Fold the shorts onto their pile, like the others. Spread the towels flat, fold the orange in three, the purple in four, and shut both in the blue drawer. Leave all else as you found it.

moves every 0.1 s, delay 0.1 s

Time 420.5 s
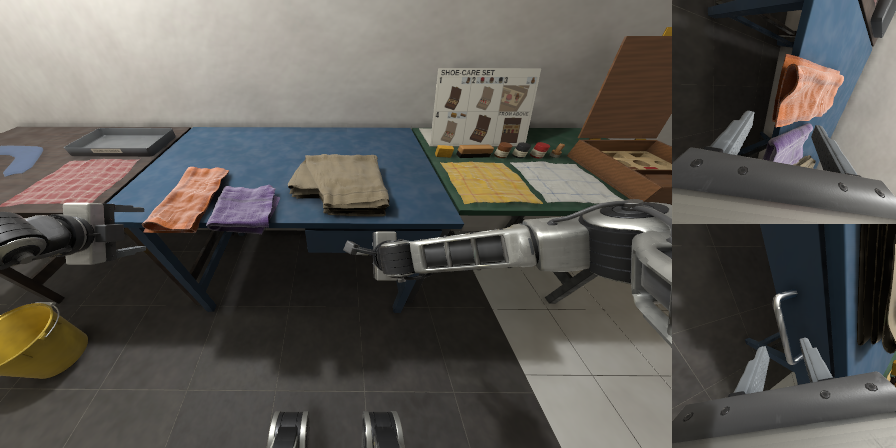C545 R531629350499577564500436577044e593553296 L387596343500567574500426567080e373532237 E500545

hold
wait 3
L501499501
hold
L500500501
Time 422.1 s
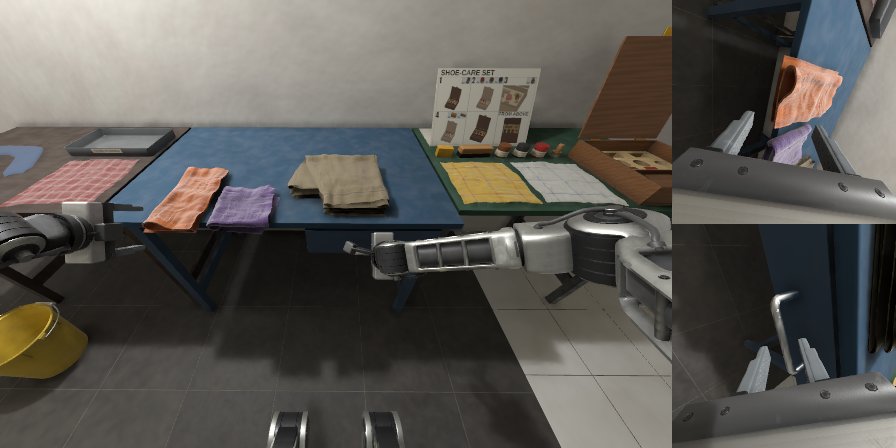C545 R531635354500577564500436577040e590556297 L387596343499567574500426567080e373532237 E500545

R500514511500500500497
R500513510
R500512508e491503503
R500508507
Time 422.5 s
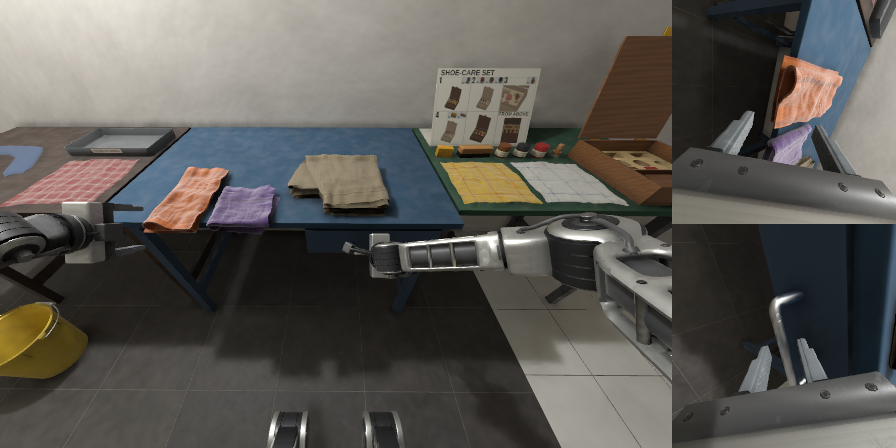C545 R531641359500577564500436577037e586559297 L387596343499567574500426567080e373532237 E500545

R500505505
R500503502
hold
hold
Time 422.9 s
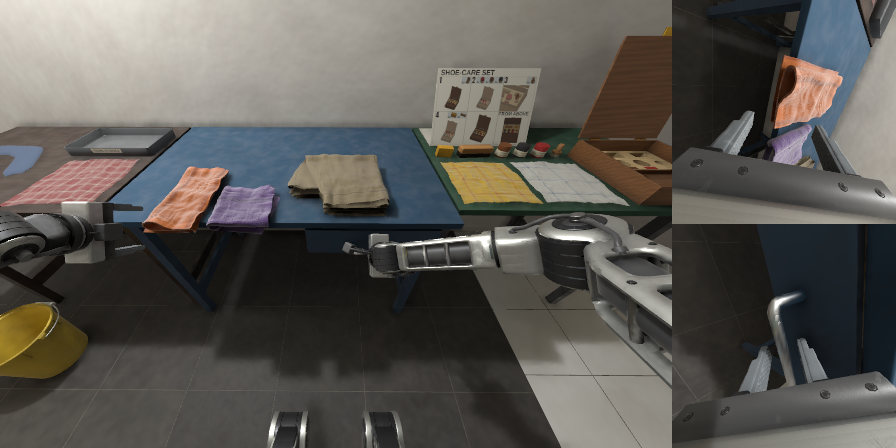C545 R531642360500577564500436577037e585559298 L387596343499567574500426567080e373532237 E500545

R500500500501500500481
hold
hold
hold
R500500500500500500482
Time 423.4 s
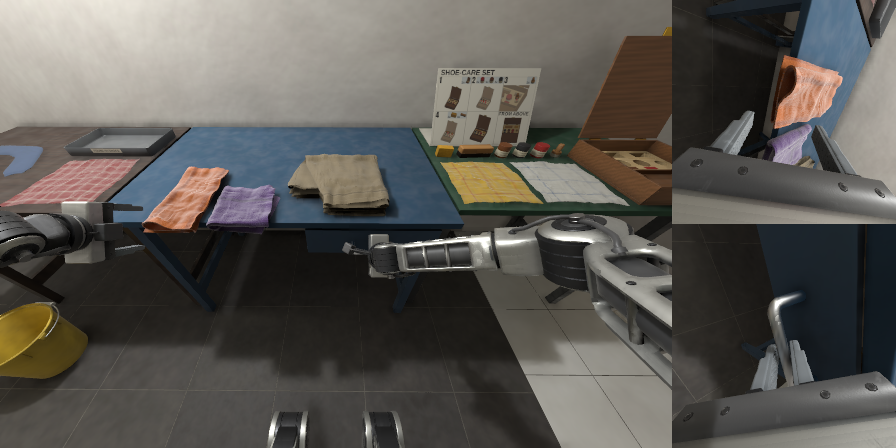C545 R531642360500576565500435576018e585559298 L387596343499567574500426567080e373532237 E500545

hold
R500502498499500500500
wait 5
R500502496
R500502495
R500502493
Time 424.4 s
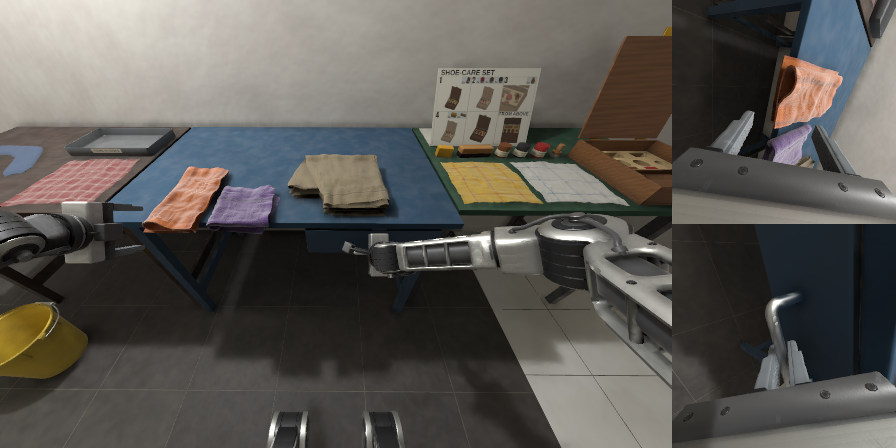C545 R531642360500576565499435576012e585559298 L387596343499567574500426567080e373532237 E500545

R500502491
R500502489
R500502489
R500502490
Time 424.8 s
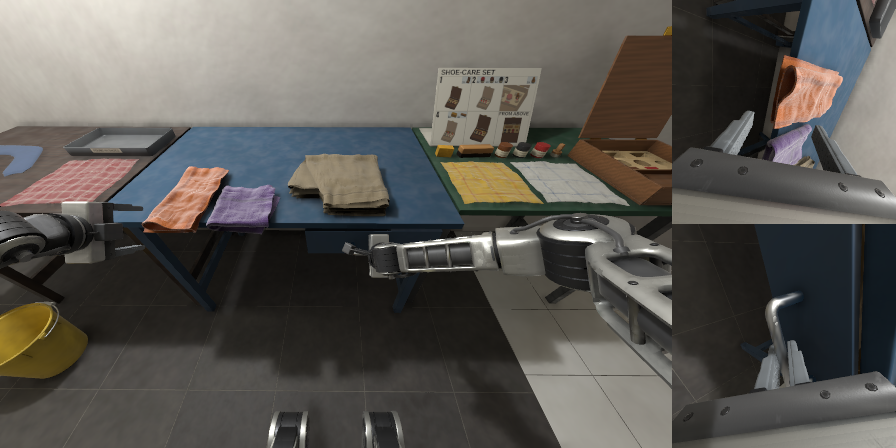C545 R531642359500576565499435576012e585559297 L387596343499567574500426567080e373532237 E500545

hold
hold
hold
R500502492
R500502490
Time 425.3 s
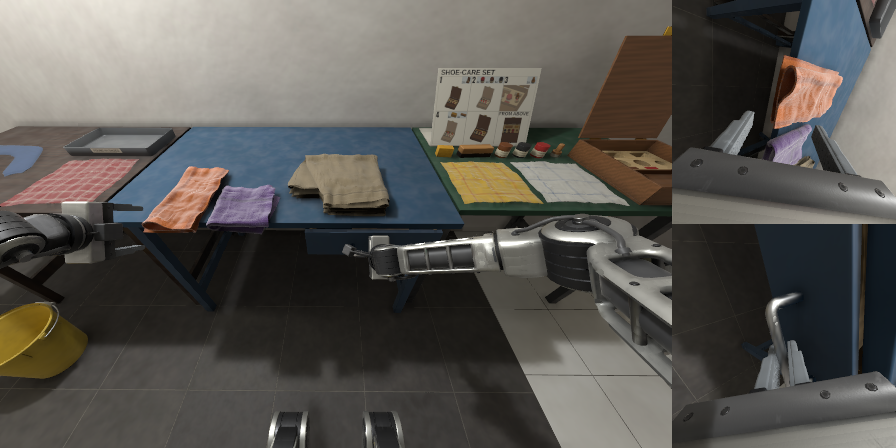C545 R531642358500576565499435576012e586559297 L387596343499567574500426567080e373532237 E500545

R500502487498500500500
R500502484
R500501482497500500500
R500501481496500500500
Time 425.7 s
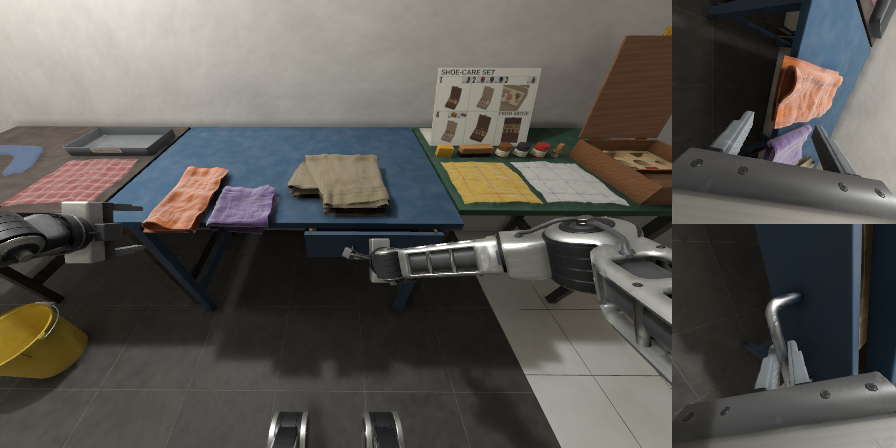C545 R531642354500577564499436577012e587560296 L387596343499567574500426567080e373532237 E500545

R500501481
R500501480497501500500
R500501480497501500500
R500501480496500500500
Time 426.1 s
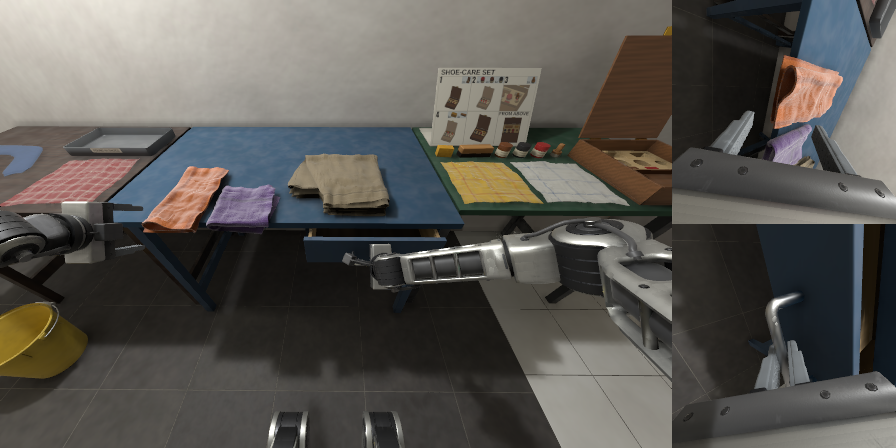C545 R531642349500578562499438578012e589560295 L387596343499567574500426567080e373532237 E500545

R500501482
R500500483497500500500
R500500486
R500500488
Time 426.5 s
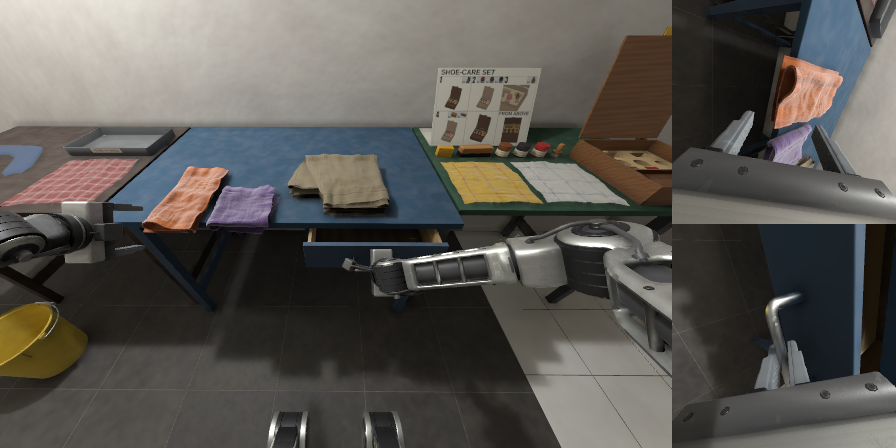C545 R531642345500580560499440580012e590560295 L387596343499567574500426567080e373532237 E500545

hold
hold
hold
R500500491498500500500
R500500488
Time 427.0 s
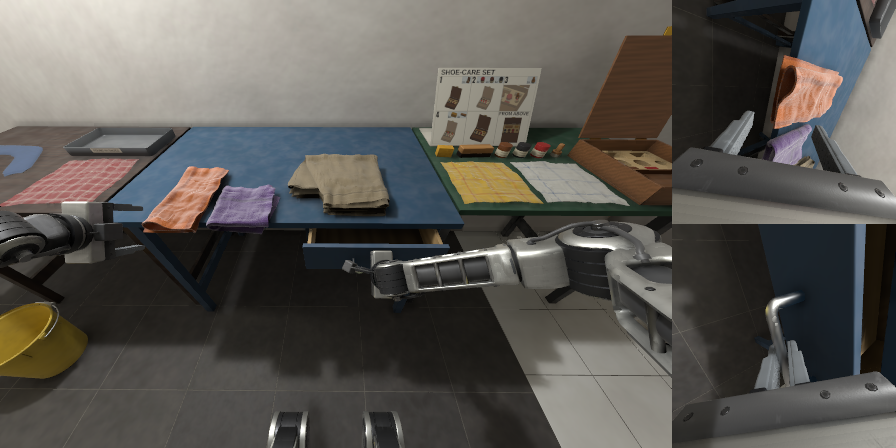C545 R531642344500580560499440580012e590560294 L387596343499567574500426567080e373532237 E500545

R500500485497500500500
R501500483
R501500480497500501500
R501500478496500501500
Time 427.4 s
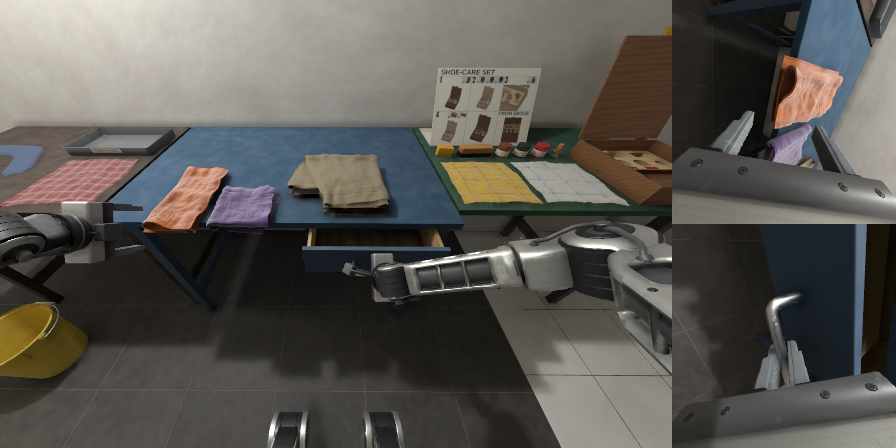C545 R531642340500581559499441581012e591560294 L387596343499567574500426567080e373532237 E500545

R501500477496500500500e504497499
R501500477496501500500
R501500477496501500500
R501500478496500500500
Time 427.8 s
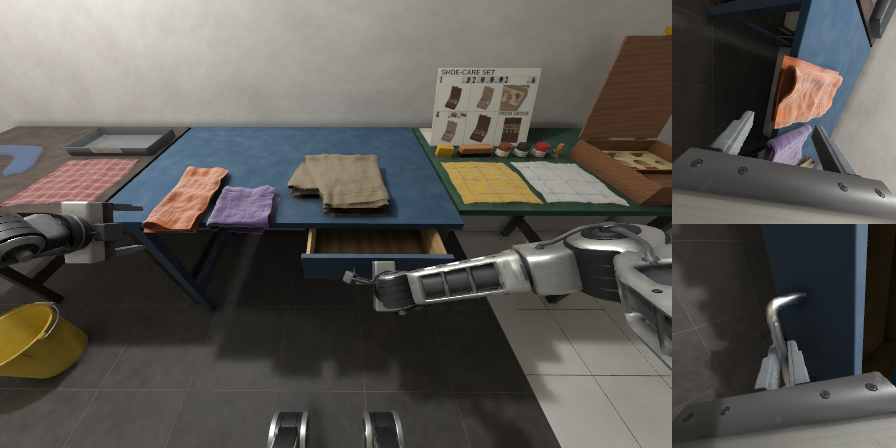C545 R531642333500583555499445583012e593560293 L387596343500567574500426567080e373532237 E500545

R501500477496500500500
R501500477
R501500477496501500500
R501500477
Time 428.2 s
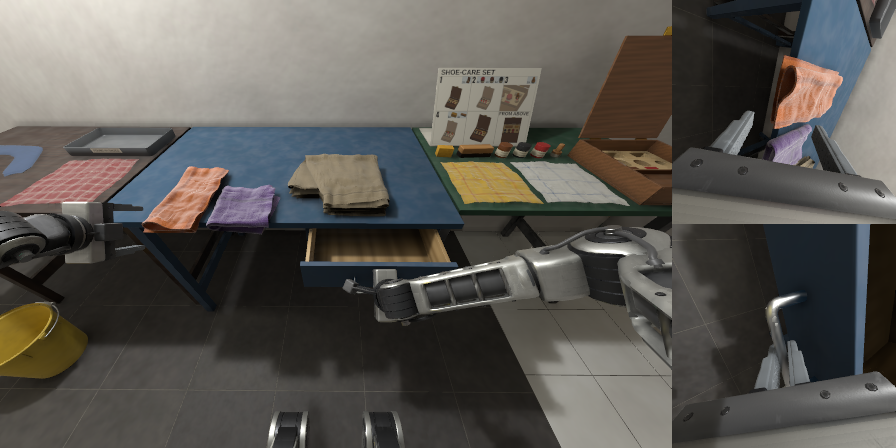C545 R531642327500585553499447585012e594560292 L387596343499567574500426567080e373532237 E500545

R501500477496500500500
R501500476496500500500
R501500476496500500500
R501500476496500500500
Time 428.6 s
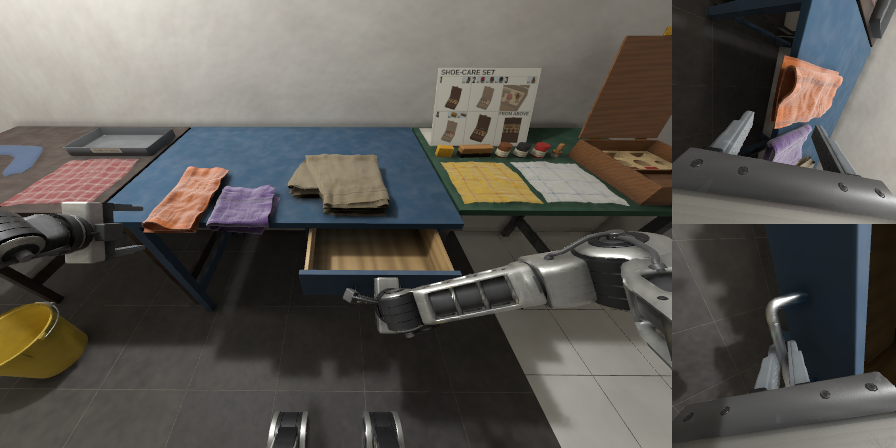C545 R531642319500587550499450587012e595561291 L387596343500567574500426567080e373532237 E500545

R502500478496500500500
R502500480
R502500483497500500500
R502500486
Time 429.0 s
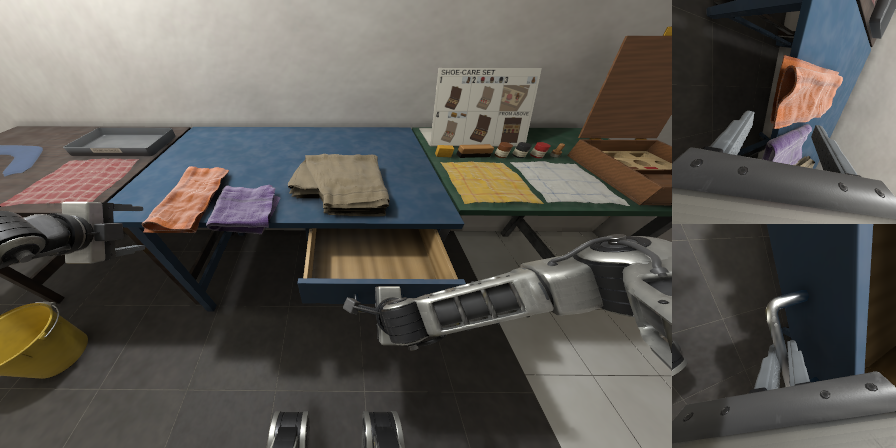C545 R531642314500588548499452588012e596562290 L387596343500567574500426567080e373532237 E500545

R502500489
hold
hold
hold
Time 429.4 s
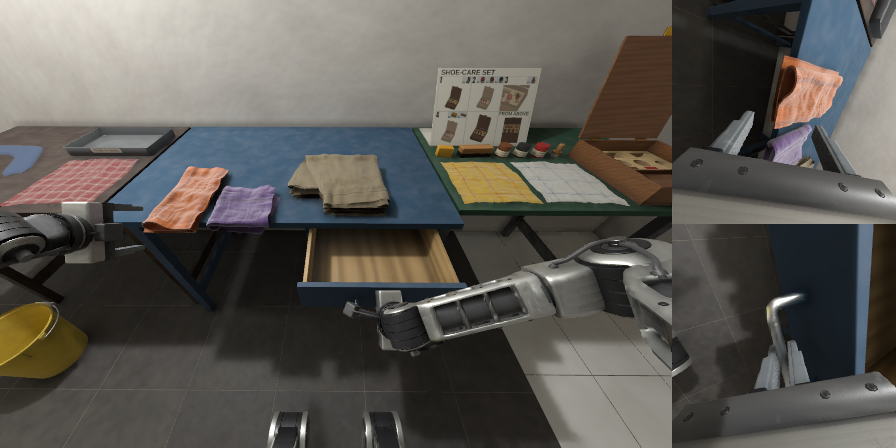C545 R531642312500588547499453588012e596563290 L387596343500567574500426567080e373532237 E500545

R501500489497500500500
R501500486
R500500484497500500500e500500500
R500500484497500500500e500499501
hold
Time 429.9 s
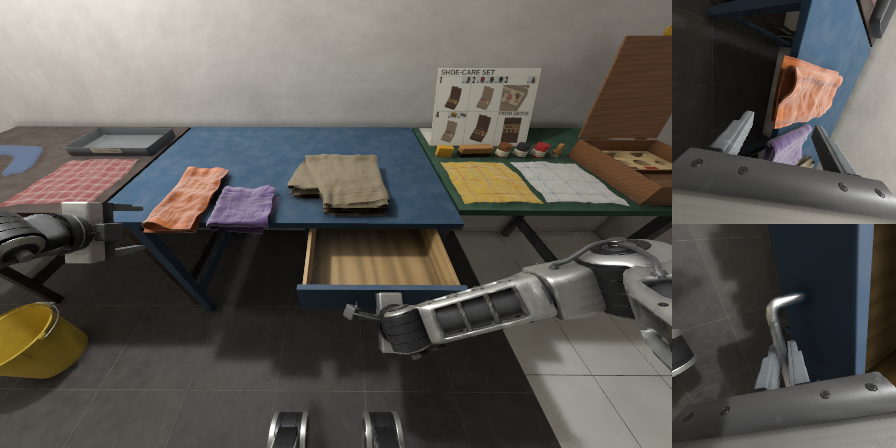C545 R531642309500589545499455589012e596562290 L387596343499567574500426567080e373532237 E500545

hold
R500500492
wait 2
R500500489497500500500
R500500485
